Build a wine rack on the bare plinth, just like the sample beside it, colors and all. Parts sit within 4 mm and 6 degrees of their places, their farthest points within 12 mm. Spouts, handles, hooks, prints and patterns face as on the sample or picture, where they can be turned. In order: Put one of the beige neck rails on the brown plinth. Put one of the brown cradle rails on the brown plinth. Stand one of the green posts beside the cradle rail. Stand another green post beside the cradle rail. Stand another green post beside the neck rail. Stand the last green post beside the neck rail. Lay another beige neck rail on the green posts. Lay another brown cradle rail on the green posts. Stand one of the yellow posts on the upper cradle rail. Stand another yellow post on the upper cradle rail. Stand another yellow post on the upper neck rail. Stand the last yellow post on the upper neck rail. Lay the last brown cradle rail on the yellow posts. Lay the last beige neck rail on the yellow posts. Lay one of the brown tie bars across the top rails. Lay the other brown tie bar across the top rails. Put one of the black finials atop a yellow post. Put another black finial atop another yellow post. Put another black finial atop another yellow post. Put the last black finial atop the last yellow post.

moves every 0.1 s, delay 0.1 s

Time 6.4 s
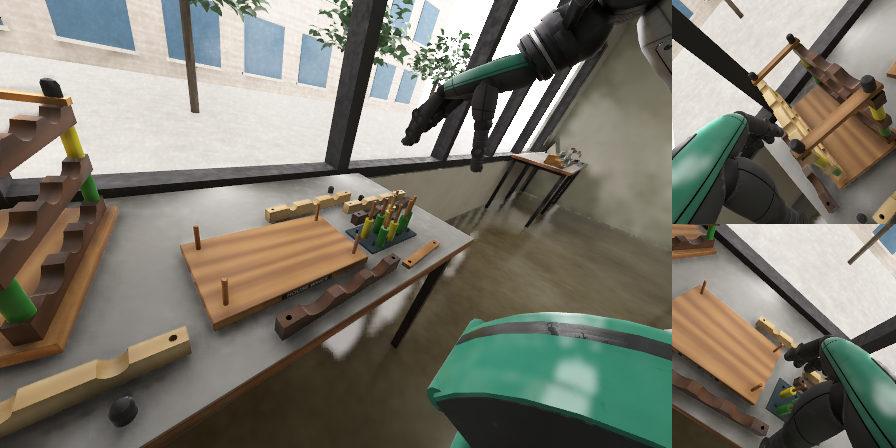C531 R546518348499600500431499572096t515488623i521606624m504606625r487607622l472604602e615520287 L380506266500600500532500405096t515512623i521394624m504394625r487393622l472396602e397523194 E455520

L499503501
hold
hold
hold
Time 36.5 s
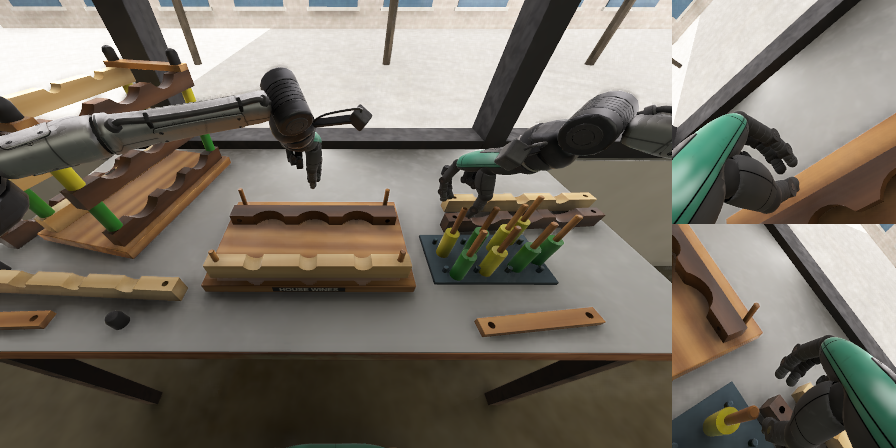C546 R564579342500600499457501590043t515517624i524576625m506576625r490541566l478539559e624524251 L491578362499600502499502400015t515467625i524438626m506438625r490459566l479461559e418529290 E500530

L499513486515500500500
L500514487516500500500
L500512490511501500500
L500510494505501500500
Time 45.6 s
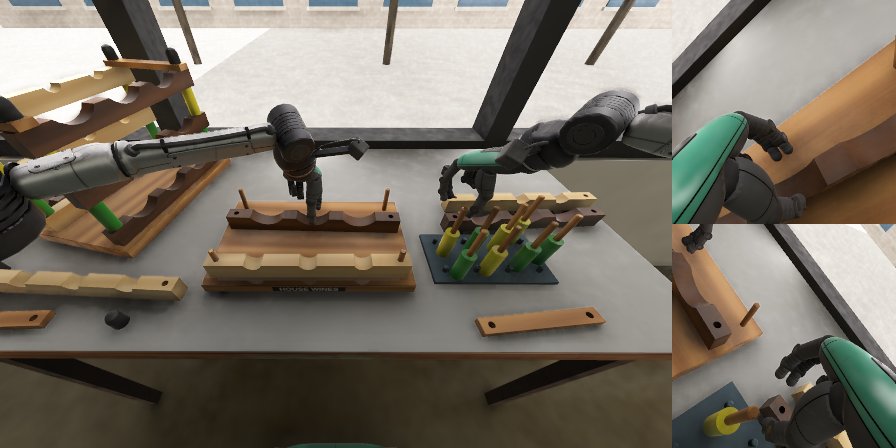C546 R564579342500600499457501590043t515517624i524576625m506576625r490541566l478539559e624524251 L491592352498598481499481402045t515483624i524423625m507423625r490459561l479461556e418534290 E500530

L500472502r500501503l500500502e501485500
L501474502l500500502
L500482501r500499501
L500490501r500499501
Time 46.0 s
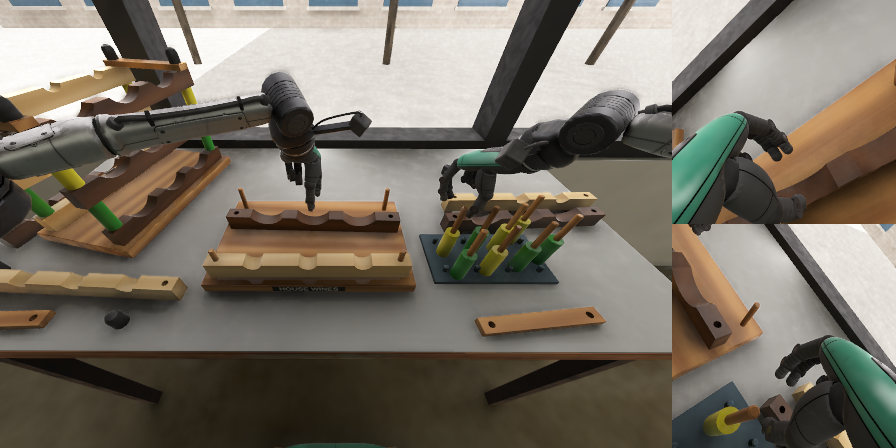C546 R564579342500600499457501590043t515517624i524576625m506576625r490541566l478539559e624524251 L491582352498598481499481402046t515484624i524423625m507423625r490461564l478461559e419529290 E500530

Lr500499501
Lr500500501
hold
L500500499501500500500t500499500
L500500496503501500500i500501500m500501500
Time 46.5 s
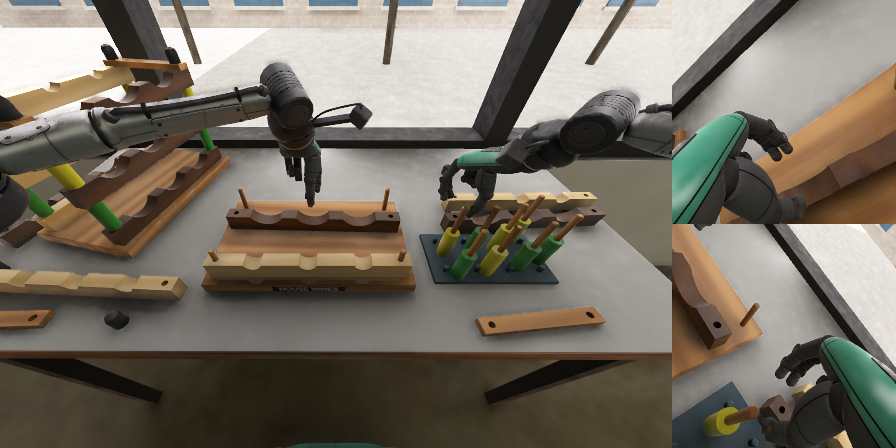C546 R564579342500600499457501590043t515517624i524576625m506576625r490541566l478539559e624524251 L491581353498598481499481402045t515483624i524423625m507423625r490460566l478461559e419528290 E500530

L500501492506501500500
L500503487511502499500
L500504485514502499500
L500507488511502499500
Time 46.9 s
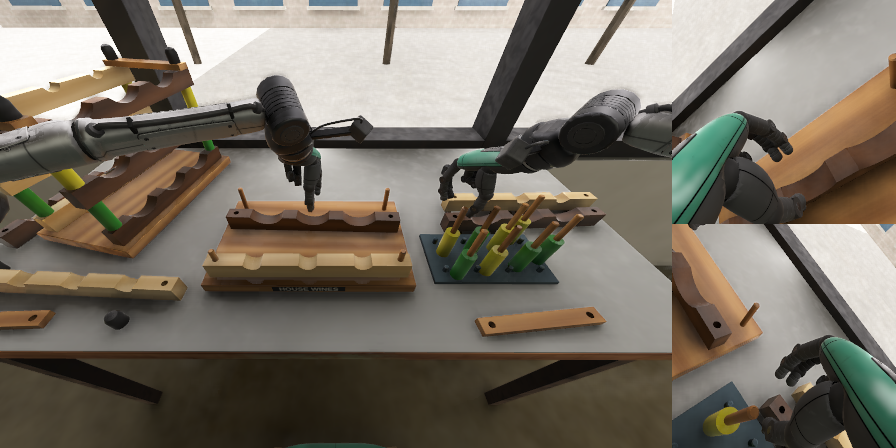C546 R564579342500600499457501590043t515517624i524576625m506576625r490541566l478539559e624524251 L491582350499600492497492400044t515483624i524424625m507424625r490460566l478461559e415529288 E500530

L501508492506501500500
L501507496
hold
hold
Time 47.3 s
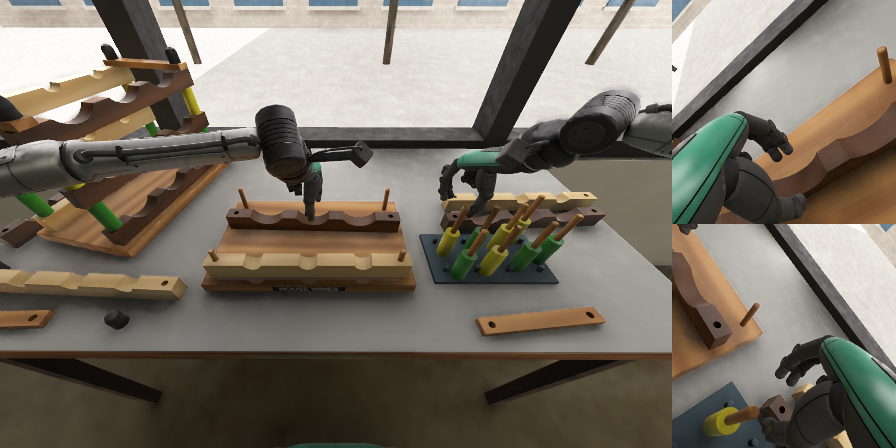C546 R564579342500600499457501590043t515517624i524576625m506576625r490541566l478539559e624524251 L491584347499600500496500400044t515483624i524424625m507424625r490460566l478461559e411530287 E500530

hold
L499506501t500499500
L499512501t501493499i499503500m500503500r500500499e501502500
L500520501t500498500i500502500m500502500r500500501e502505501
L500522500t500495500i500502500r500499500
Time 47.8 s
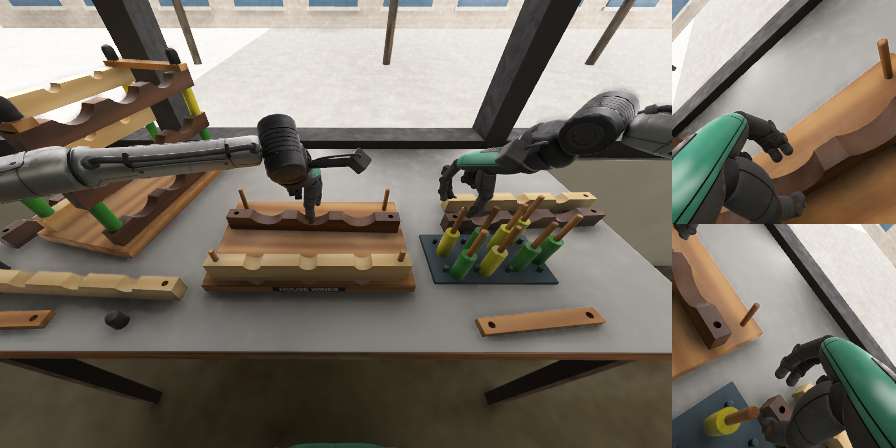C546 R564579342500600499457501590043t515517624i524576625m506576625r490541566l478539559e624525251 L491588348499600500496500400039t515479624i524426625m507426625r490460565l478461559e412532287 E500530

L500522500t500488498i500506499m499506499r500499498l501500498
L500516500t500499500i500501500m500501500r499500500l501500500
Lt500504501m500500501r500500501
L500503499t500507501
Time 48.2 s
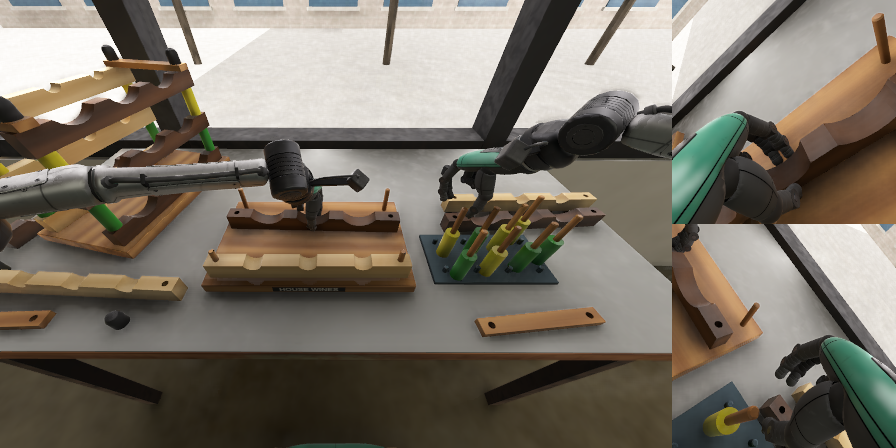C546 R564579342500600499457501590043t515517624i524576625m506576625r490541566l478539559e624524251 L491596348499600500496500400031t515474624i524429625m506429625r490460565l479461558e412535287 E500530

Ll500500501
L500500500
Lt500496500i500502500m500503500
L500499500t500494500i500504500m500506500
Li500504500
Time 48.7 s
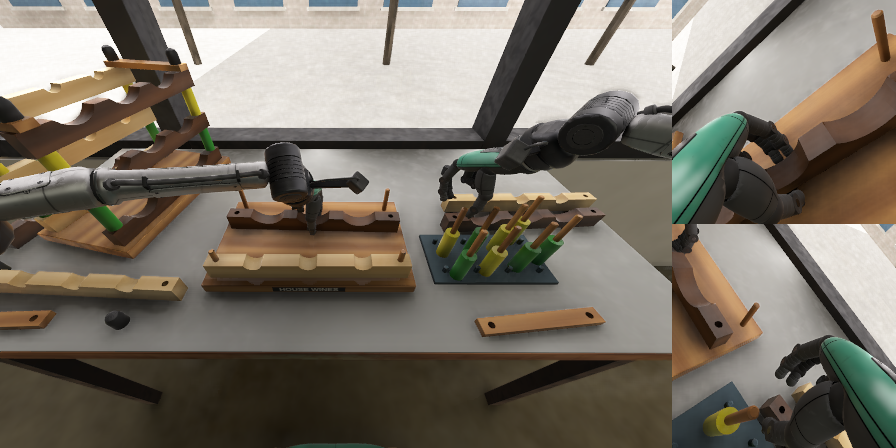C546 R564579342500600499457501590043t515517624i524576625m506576625r490541566l478539559e624524251 L491596348499600500496500400036t515479624i524428625m506428626r490459566l479461560e412535287 E500530

Lt500496500i500504500m500506500
Lt500496500i500504500m500500499
Lt500501500i500504500
Lt500499500i499500500m500502499
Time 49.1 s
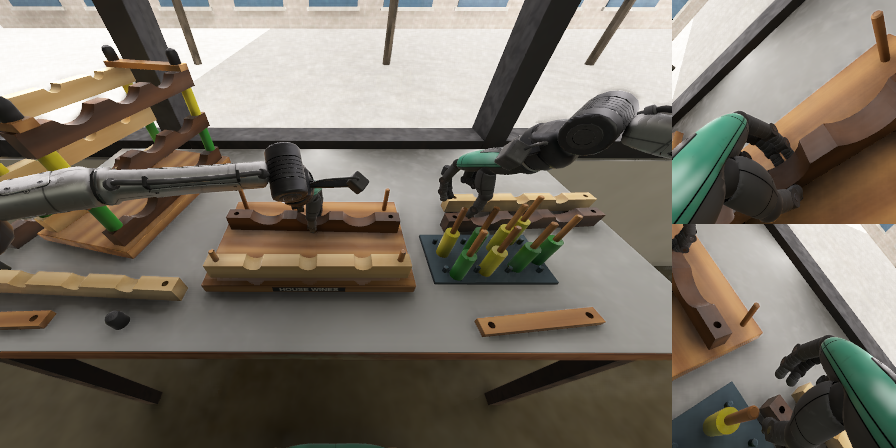C546 R564579342500600499457501590043t515517624i524576625m506576625r490541566l478539559e624524251 L491596348499600500496500400026t515474625i524433626m506432625r490459566l479461560e412535287 E500530

Lt500490498i499504499m500507499r500500499l500500499
Lt501480494i499508497m499510497r500500497l500500497
Lt502475492i499511497m499512496l501500497
Lm499512495r500500497
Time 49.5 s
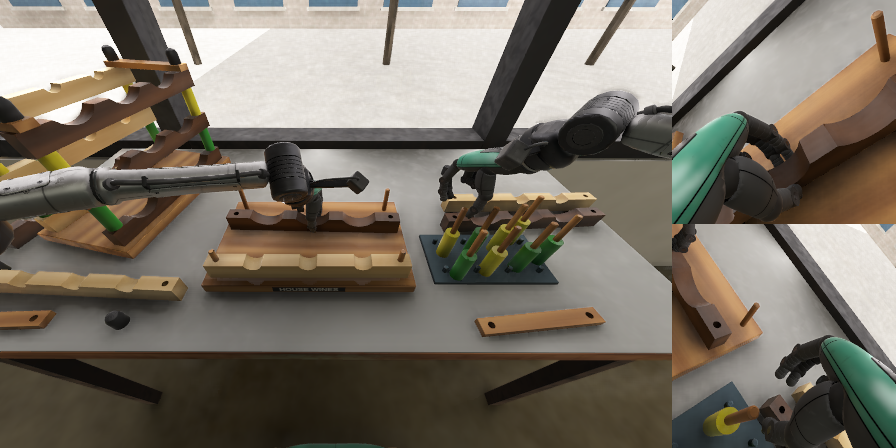C546 R564579342500600499457501590043t515517624i524576625m506576625r490541566l478539559e624524251 L491596348499600500496500400023t515472624i523434625m506434625r490459564l479461558e412535287 E500530

Li499511497r500500497l501499497
Lm500512495
Lr499500497l500500498
L500499500t502476492r499500497l500500498
L500494500
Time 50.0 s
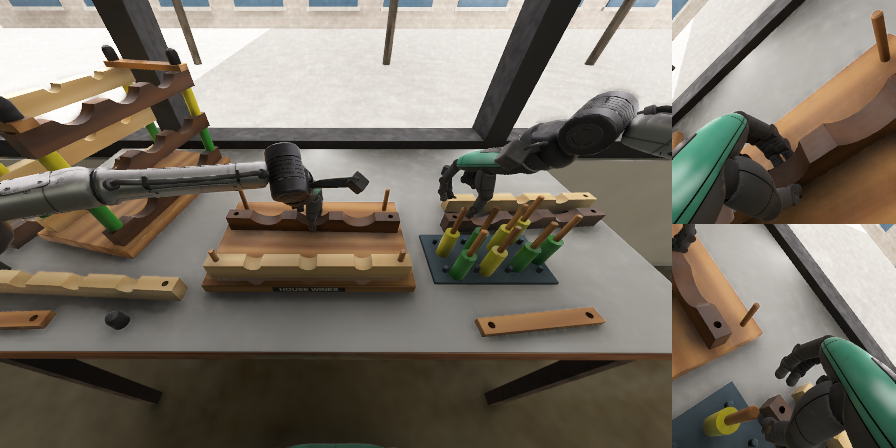C546 R564579342500600499457501590043t515517624i524576625m506576625r490541566l478539559e624524251 L491596348499600500496500400022t515472624i524435625m507435625r490460560l479460554e412535287 E500530

L500487500r500499497l500499498
L500473500
L500462502500499500500e499482499
L500451510r500499499l500499499e504478501
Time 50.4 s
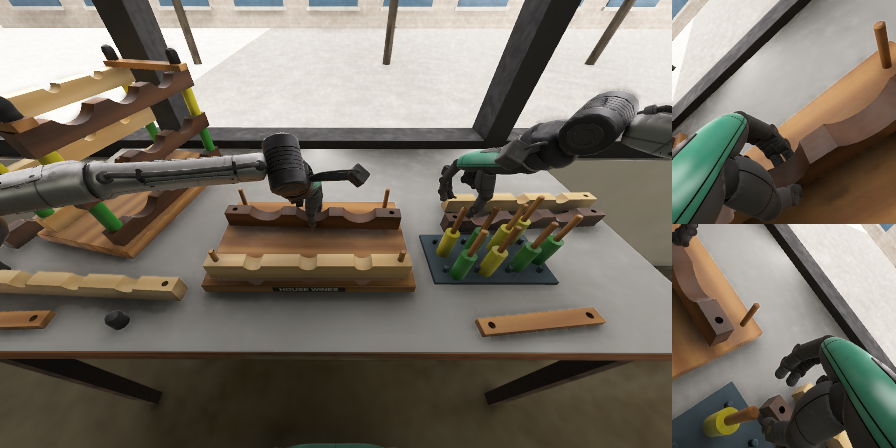C546 R564579342500600499457501590043t515517624i524576625m506576625r490541566l478539559e624524251 L491591348499600500496500400022t515472624i524435625m507435625r490459557l479459552e412533287 E500530

L500451519500498500500e509479503
L500469529e514489506
L500492534t503476492r500499499e516499508
L500508526500499500500e512505506
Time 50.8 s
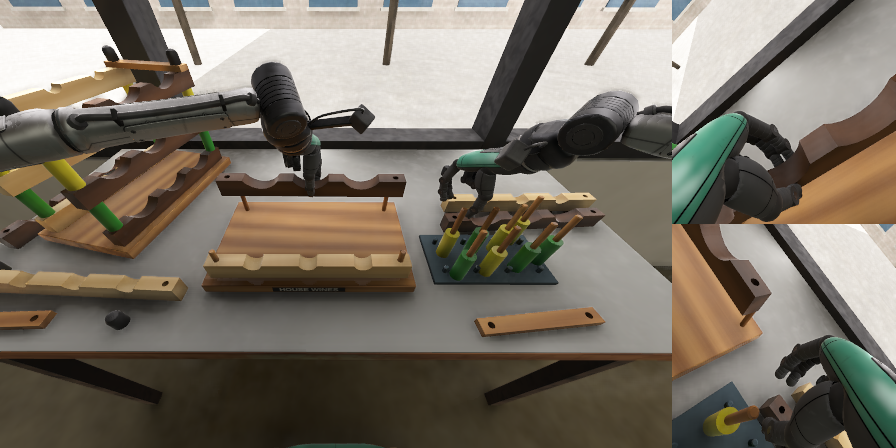C545 R564579342500600499457501590043t515517624i524576625m506576625r490541566l478539559e624524252 L491574355499600500498500400022t515472624i524435625m507435625r490458556l478459551e415526288 E500530

L499511514
L499506504
hold
hold
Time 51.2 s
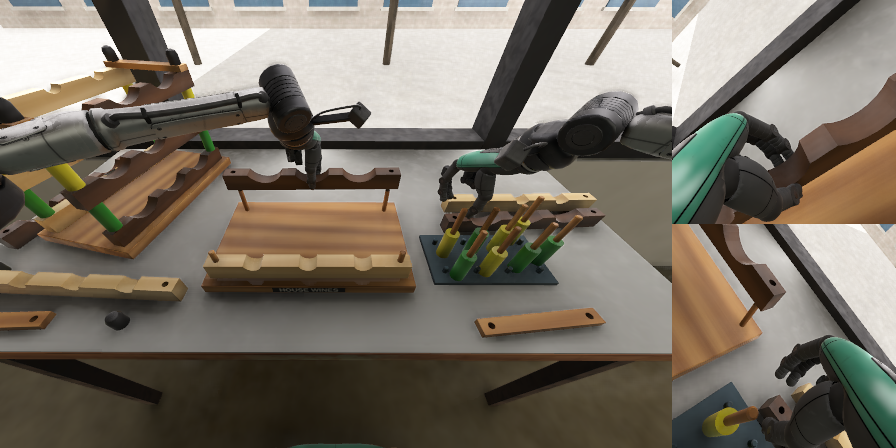C545 R564579342500600499457501590043t515517624i524576625m506576625r490541566l478539559e624524251 L491578362499600500499500400022t516472624i524435625m507435625r490457556l478458551e418528290 E500530

hold
L500502501
L500505502
L500506501
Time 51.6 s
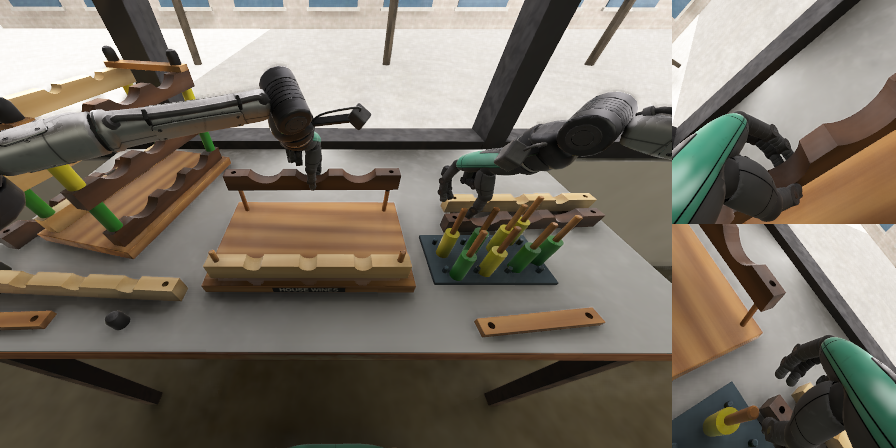C545 R564579342500600499457501590043t515517624i524576625m506576625r490541566l478539559e624524251 L491578362499600500499500400022t516472624i524435625m507435625r490457556l478458551e419529290 E500530

L500506500
L500506500
L500506500
L500504500
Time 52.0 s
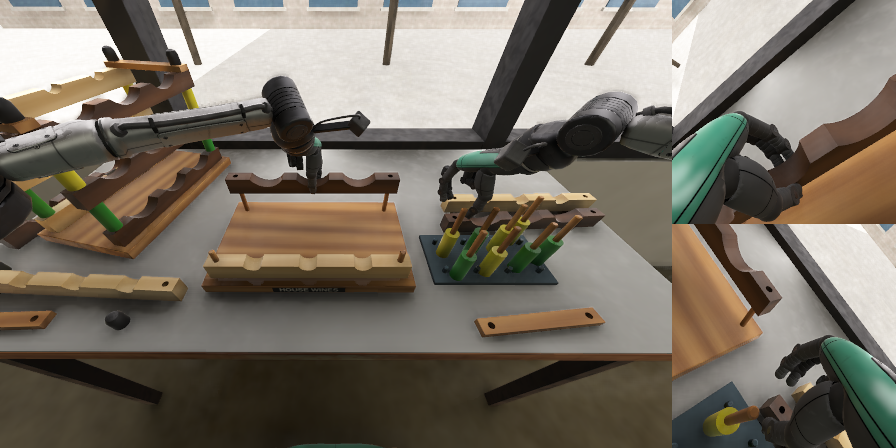C545 R564579342500600499457501590043t515517624i524576625m506576625r490541566l478539559e624524251 L491581363499600500499500400022t515472624i524435625m507435625r490457556l478458551e419530290 E500530

hold
hold
hold
L500505500t503468487i498514495m499516493
L500512499t504466486i498515495m499517493
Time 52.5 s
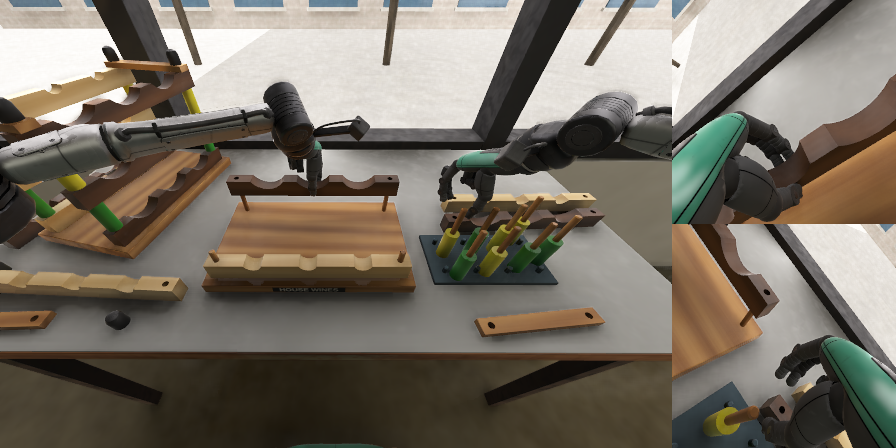C545 R564579342500600499457501590043t515517624i524576625m506576625r490541566l478539559e624524251 L491582363499600500499500400022t515472624i524435625m507435625r490457556l478458551e419530290 E500530

L500520499
L500523500
L500523500e501507501
L499520500
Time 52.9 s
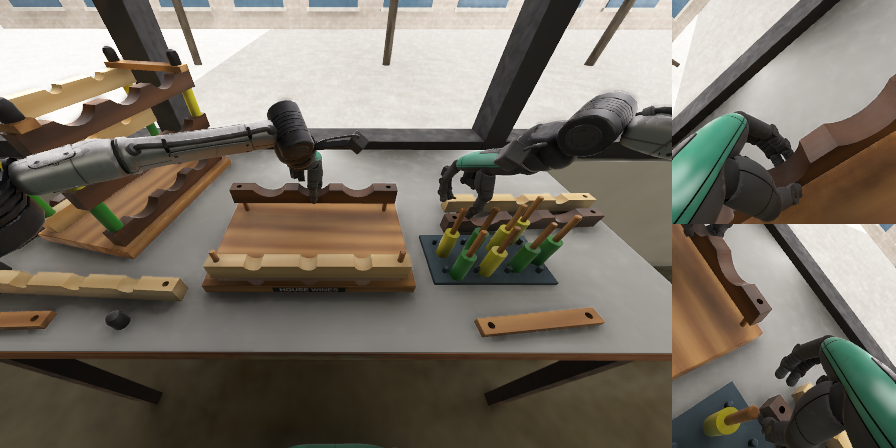C545 R564579342500600499457501590043t515517624i524576625m506576625r490541566l478539559e624524251 L491589363499600500499500400022t516471624i524435625m507435625r490457556l478458551e419534290 E500530

L499522500499500501500
L499525500
L499525500
L498522500
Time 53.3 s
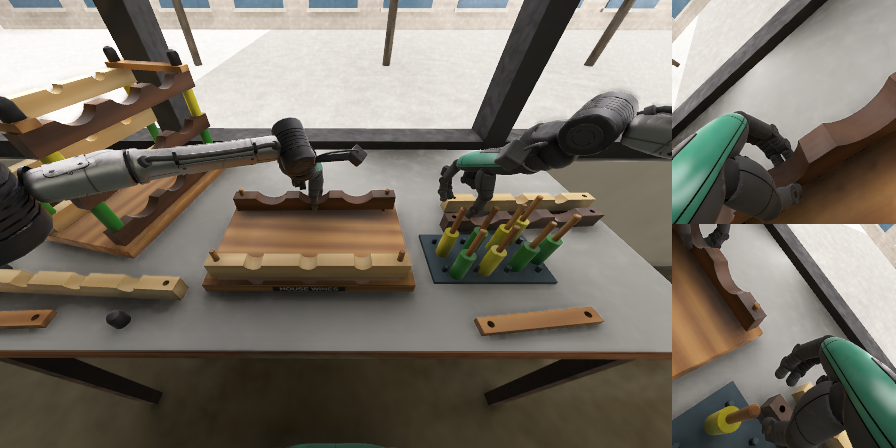C545 R564579342500600499457500590043t515517624i524576625m506576625r490541566l478539559e624524252 L491595363499600500499500400022t515472624i524435625m507435625r490457556l478458551e420535291 E500530

L498516500
hold
hold
R500495502 L499506500499500500500t502474490i498511496m499512495
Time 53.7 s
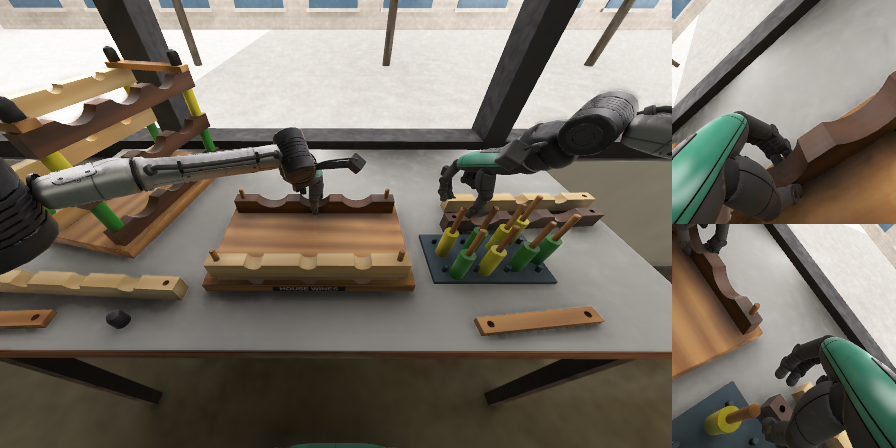C545 R564579342500600499457500590043t515517624i524576625m506576625r490541566l478539559e624524252 L491597363499600501498501400022t515472624i524435625m507435624r490457556l478458551e420537291 E500530

R500488502 L500500500500500500500t501491498i499504499m499504499
R500475501 L500499500t500501500i500499500m500499500
R502464500 Lt500501500
R514457499 Lt500501500i500498500m500498500
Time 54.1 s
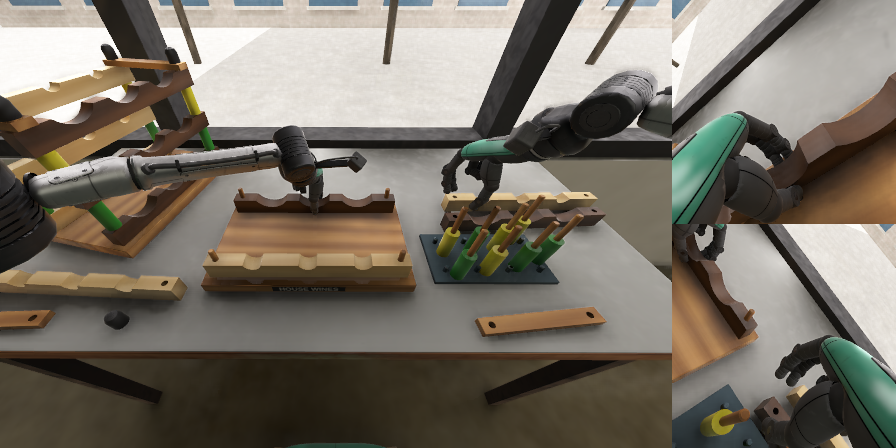C546 R565570342500600499457501590043t515517624i524576625m506576625r490541566l478539559e624523251 L491597363499600501498501400026t515475625i524434625m507434625r490457556l478458551e419536290 E500530

R529459499 L500499499t500501500i500497500m500498500
R546474499 L500494500t500505500i500494500m500494500r500501501l500501501
R557490500e507505480 L500486500t500509499i500491500m500491500r500503503l501502503
R562501500 L502472499t500507500i500494501r500502506l501502505
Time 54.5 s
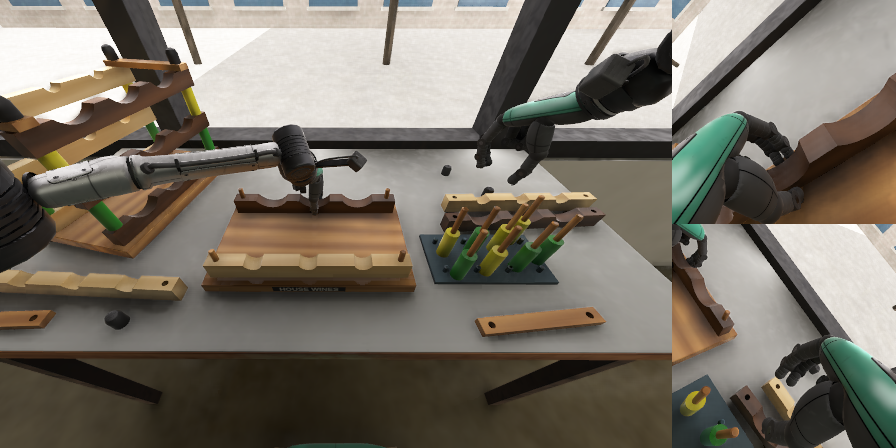C546 R578559342500600499457500590043t515517624i524576625m506576625r490541566l478539559e626523247 L491596363499600501499501400033t515478625i524429625m507430625r490458556l478459551e419536290 E500530

R560504499 L506461496501501500500r500501504e499481499
R552519498 L517456489502504500500i500499500r500500503e502479500
R540532499 L530457480503507500500r500500502l500500502e508480502
R523541500 L543467472503509500500r500500502e514484504
